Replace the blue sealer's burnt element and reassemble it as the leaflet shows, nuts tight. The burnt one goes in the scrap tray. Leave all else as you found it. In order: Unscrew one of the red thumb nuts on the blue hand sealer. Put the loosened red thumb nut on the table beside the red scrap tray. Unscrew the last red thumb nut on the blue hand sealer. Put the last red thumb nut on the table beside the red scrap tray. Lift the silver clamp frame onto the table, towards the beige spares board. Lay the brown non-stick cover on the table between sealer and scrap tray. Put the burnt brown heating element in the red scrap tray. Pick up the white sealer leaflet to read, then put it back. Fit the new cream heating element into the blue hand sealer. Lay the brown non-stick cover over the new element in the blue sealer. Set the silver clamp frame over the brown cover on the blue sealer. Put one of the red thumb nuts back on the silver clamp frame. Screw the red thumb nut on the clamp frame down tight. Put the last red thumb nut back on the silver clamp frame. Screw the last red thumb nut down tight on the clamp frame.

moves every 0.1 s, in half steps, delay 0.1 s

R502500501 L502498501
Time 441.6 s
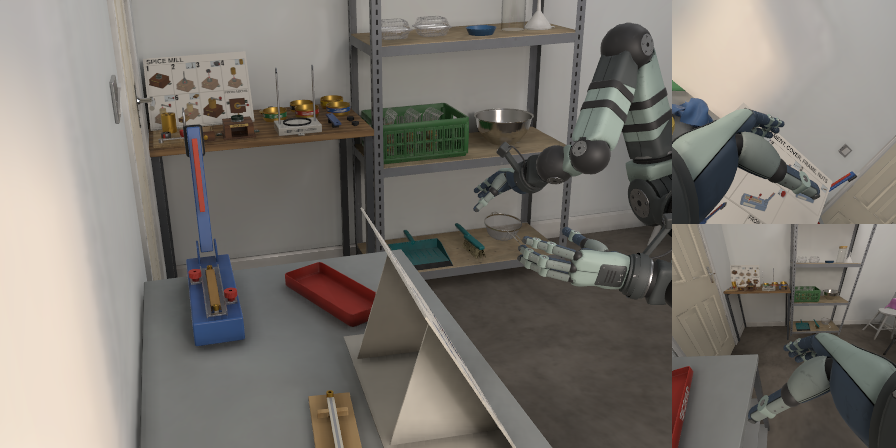C522 R567636618427566516521500598081t513490603i518589604m503590605r489590602e631561607 L572612508438483577576510564081t513510603i518411604m503411605r489410602e653586449

R502494501 L502494501
R502478501e500482500 L502480501e500480502
R502462501e498464499 L502462501e500464500
R502452500e498454499 L502450501e500452502
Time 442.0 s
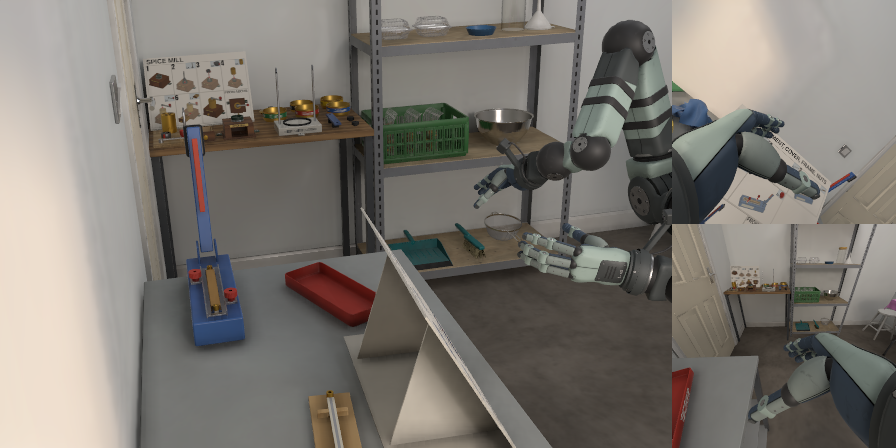C522 R567633619427566516521499598081t513490603i518589604m503590605r489590602e632560608 L572610508438483577576510564081t513510603i518411604m503411605r489410602e654584450

R502452500e500456498 L502452500e502452501
R502458500e495458497 L502460500e496462499
R502476501e489470496 L502476500e489478496
Le491494498
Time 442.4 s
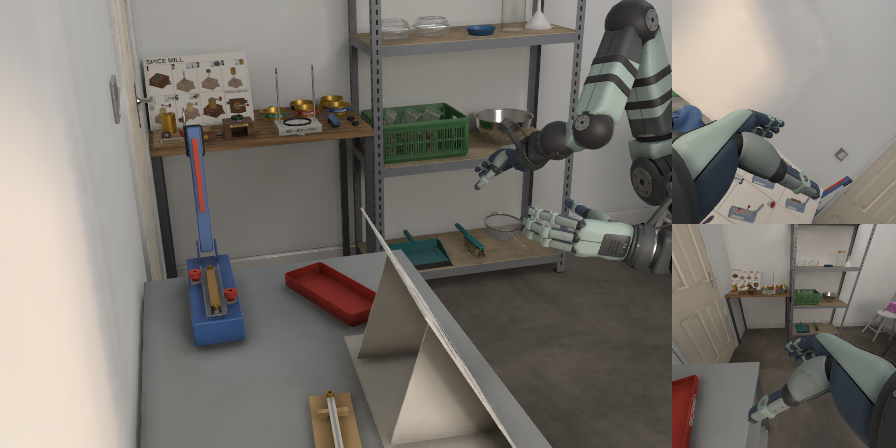C522 R567623618427566516521500598081t513490603i518589604m503590605r489590602e632550608 L572600508438483577576510564081t513510603i518411604m503411605r489410602e654574450

hold
L502498501
R502496501
hold
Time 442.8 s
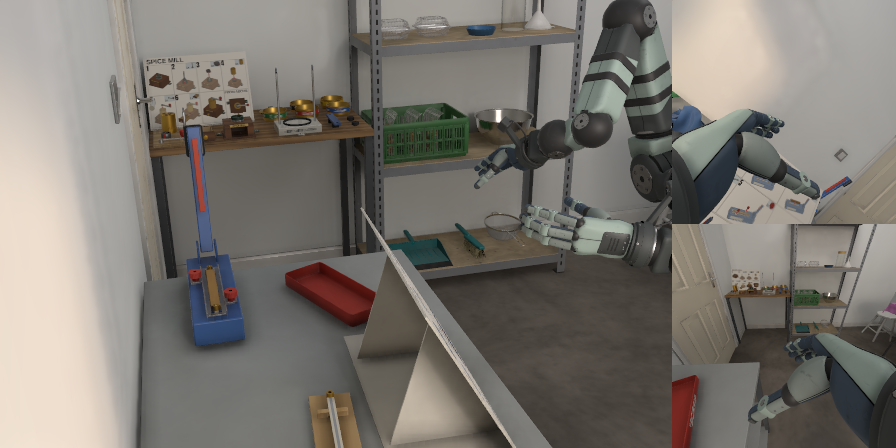C522 R567623618427566516521499598081t513490603i518589604m503590605r489590602e631549607 L572600508438483577576510564081t513510603i518411604m503411605r489410602e653573449

B500498502
B500491509
B500481520
B500471531
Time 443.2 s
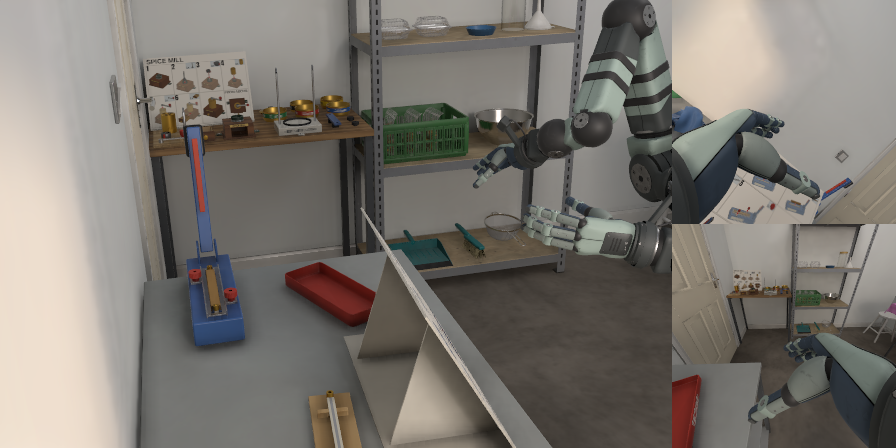C522 R565623618426566515519499598081t513490603i518589604m503590605r489590602e630549608 L573600507437482575575509565081t513510603i518411604m503411605r489410602e654573451

B500462540
B500453549
B501446557
B502440563
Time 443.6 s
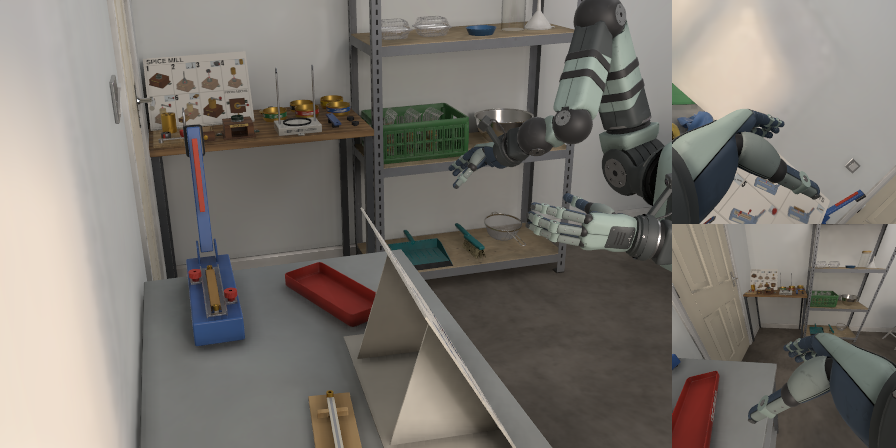C522 R553623619425566505507499600081t513490603i518589604m503590605r489590602e620549616 L574600511428483567566510574081t513510603i518411604m503411605r489410602e661573462

B502436567
B503433571
B503431573
B503431573
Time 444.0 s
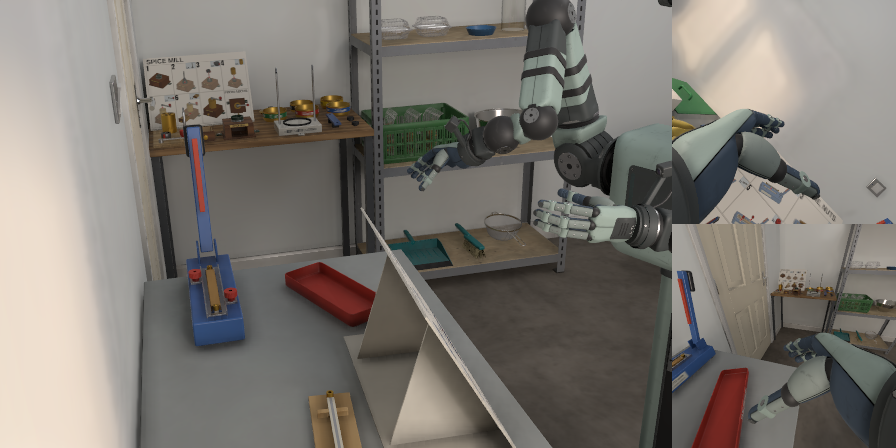C522 R533623617426566490487500599081t513490603i518589604m503590605r489590602e600549627 L575600515416483551550510586081t513510603i518411604m503411605r489410602e670573484

B502433571
B502436568
B502440563
B502447557
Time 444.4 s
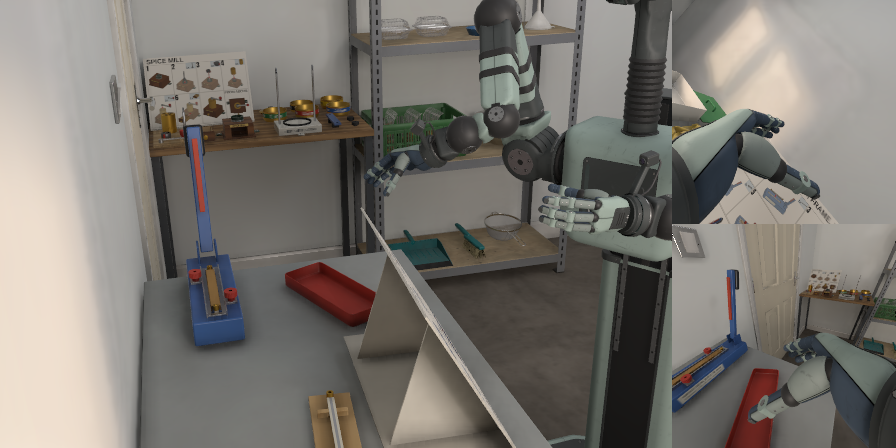C522 R513623611429566475467500594081t513490603i518589604m503590605r489590602e576549634 L576600520407483533532510594081t513510603i518411604m503411605r489410602e675573509

B501454549
B500462540
B500471530
B500481520
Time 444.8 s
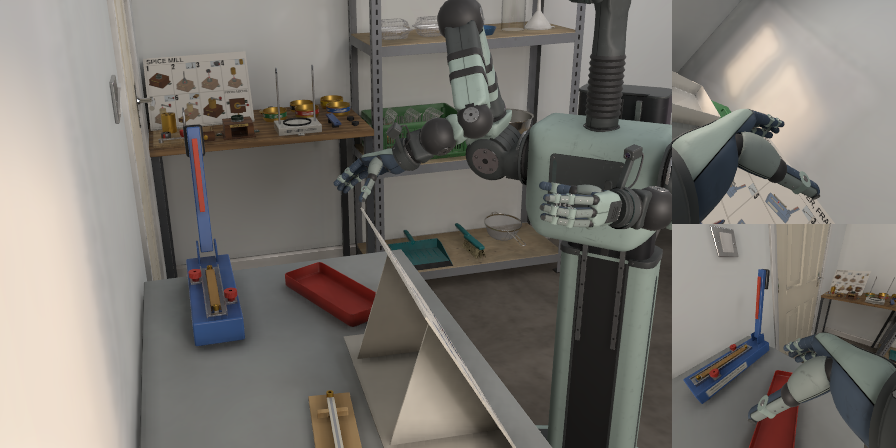C522 R501624604433566466454500589081t513490603i518589604m503590605r489590602e559549636 L575600523404483520519510598081t513510603i518411604m503411605r489410602e675573527

B500491510
hold
hold
hold
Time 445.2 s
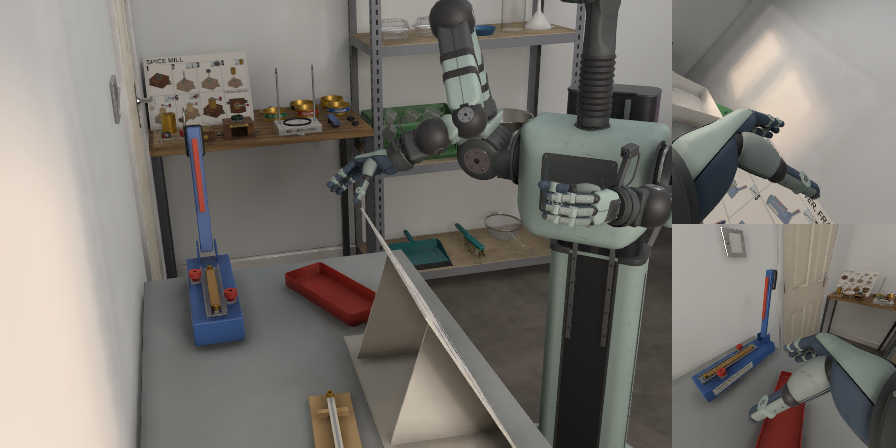C522 R499623602434566464452499588081t513490603i518589604m503590605r489590602e555549636 L575600523403483517516510598081t513510603i518411604m503411605r489410602e675573532

hold
hold
B499497500
B496488499
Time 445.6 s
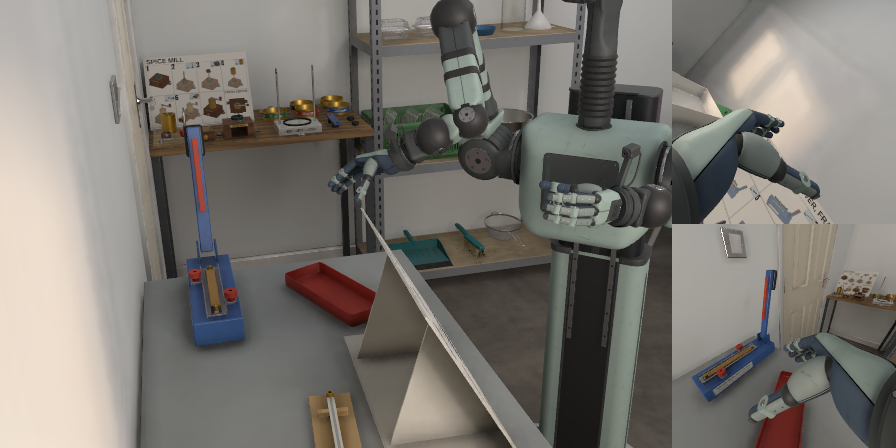C522 R499623603434566464452500588081t513490603i518589604m503590605r489590602e555549636 L575600523403483517516510598081t513510603i518411604m503411605r489410602e675573531

B490473499
B485459498
B482451498
B482450497
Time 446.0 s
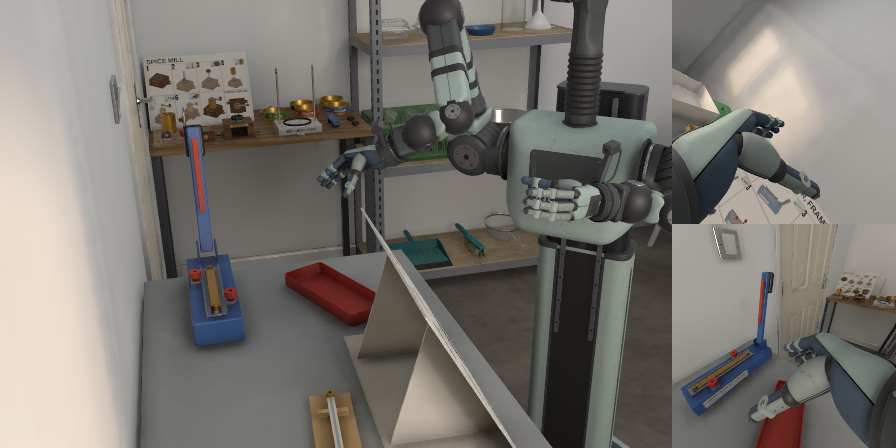C522 R491623613434566465452499588081t513490603i518589604m503590605r489590602e548549645 L568600533403483518516509598081t513510603i518411604m503411605r489410602e668573540

B484456498
B489468498
B494483499
hold
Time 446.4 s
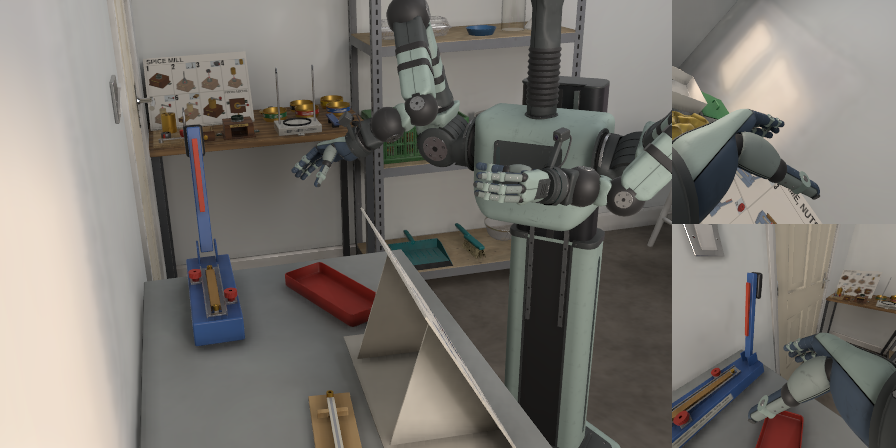C522 R479624630434566465453500588081t513490603i518589604m503590605r489590602e537549661 L554600549403483519517510598081t513510603i518411604m503411605r489410602e656573555

hold
hold
hold
hold
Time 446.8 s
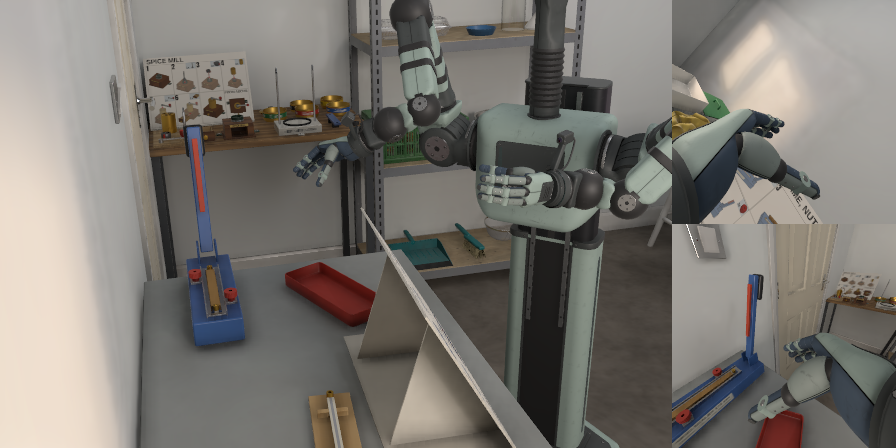C522 R480623628434566465453499588081t513490603i518589604m503590605r489590602e536549662 L556600547403482518517509598081t513510603i518411604m503411605r489410602e655573556

hold
hold
hold
hold
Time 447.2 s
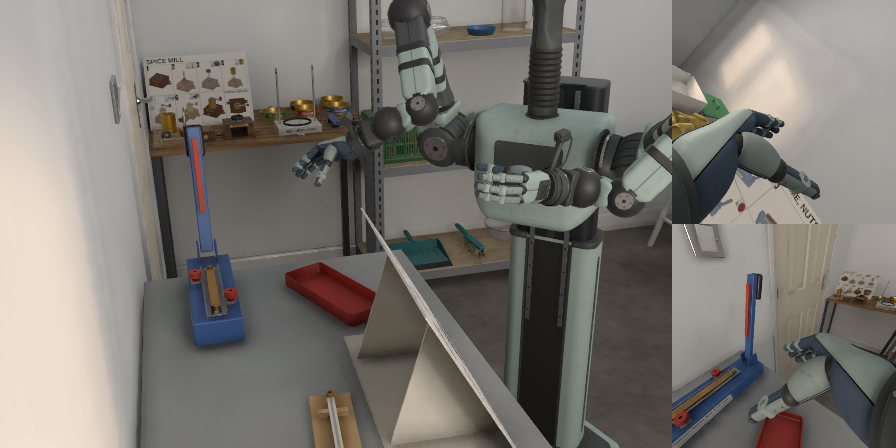C522 R480623629434566465453500588081t513490603i518589604m503590605r489590602e536549662 L555600548403483518517510598081t513510603i518411604m503411605r489410602e655573556

Rr500497501
Ri501500500m501500500r500480500
Ri502500500r501451484
Rm502500500r502450462
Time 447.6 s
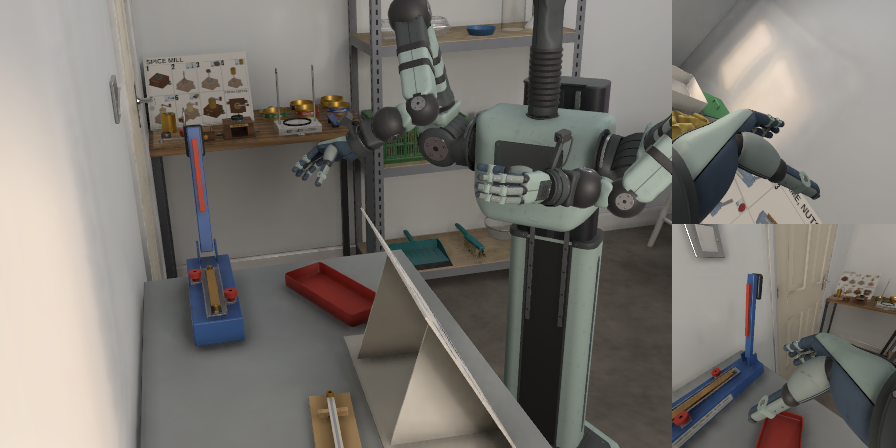C522 R480623629434566465453500588081t513490603i518589604m504590605r489575603e536549662 L555600548403483518517510598081t513510603i518411604m503411605r489410602e655573556

Rr502469457
Rr501492474
Rr501499490
Rr500500495
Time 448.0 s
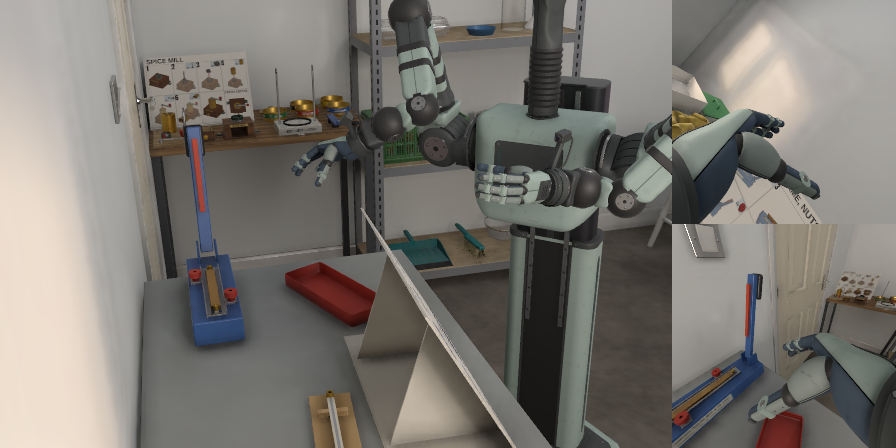C522 R480623629434566465453499588081t513489603i520589604m505590605r491533560e536549662 L555600548403483518517510598081t513510603i518411604m503411605r489410602e655573556

R491500496501506498500t500502501i500495501m500498500r500501496
R461504474509524487500t500506501i500491501m500494500e509512434
R431510453517540477500t500509501i500490501m500491500e517526381
R416516442518544471500t500510501i500490500m500490500e503550359
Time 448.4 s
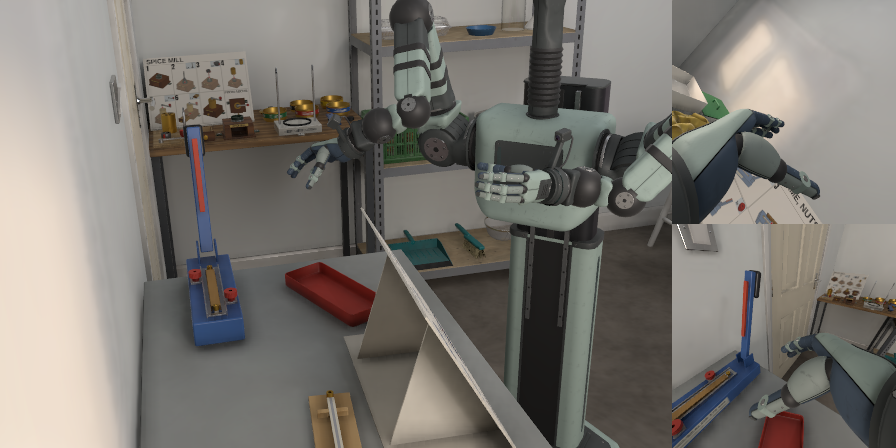C522 R474624626435572475463498593077t513494604i520581605m505585605r492534556e536549657 L555600549403483518517510598081t513510603i518411604m503411605r489410602e655573556

R415524444517538467500t500510500i500490500m500489500e485572362
R418530452516526465500t500510500i500489500m500489500e470590376
R427534454516512465500t500511500i500490500m500489500e461604390
R442534446520492464500t500510500i500496500m500493500
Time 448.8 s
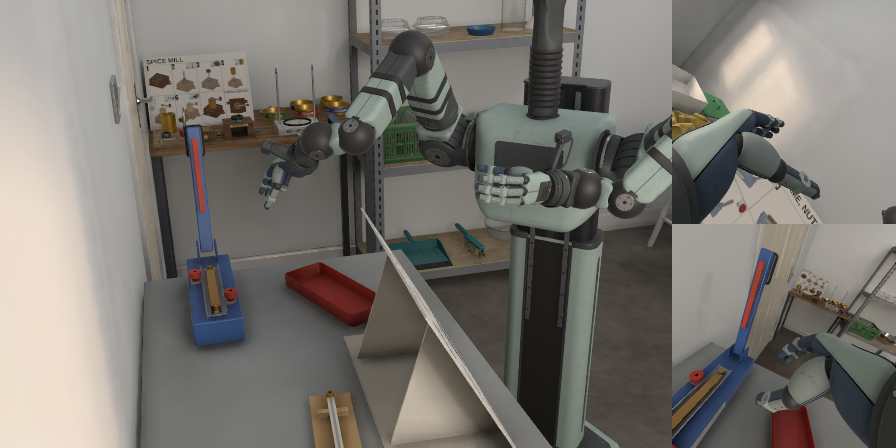C522 R458631614452588500485492599051t513506605i520568606m505572605r492534556e534563628 L555600548403483518517509598081t513510603i518411604m503411605r489410602e655573556

R457530434522474464500t500504500i500497500m500495500
R478522427523462466500t500503500m500496500
R497516427524458470500t500505499i500496499m500497499
R514512431524456472500t501521495i499488498m500490497r500500498
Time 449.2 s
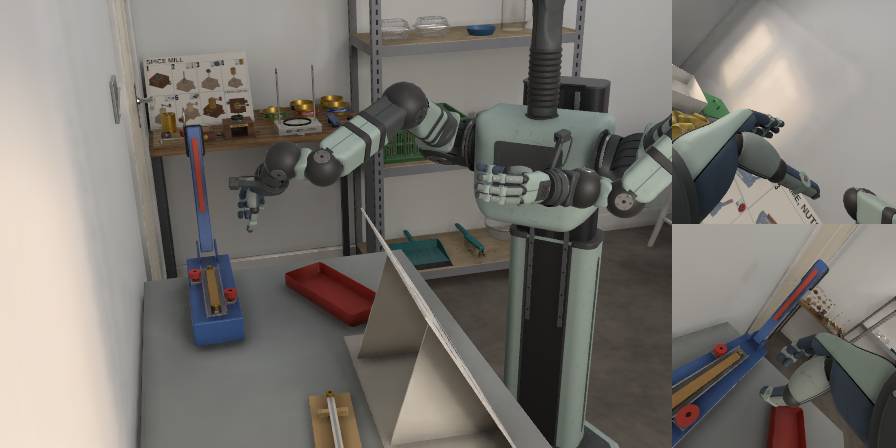C522 R451638600476597508463483591038t513513605i520564606m505565605r492534556e529585612 L555600548403483518517509598081t513510603i518411604m503411605r489410602e655573556

R522512439523460476500t500501500i501500500m500499500r500499500
R516506465513476487500i501504501m500502501
R506502490505490495500r500500501
hold
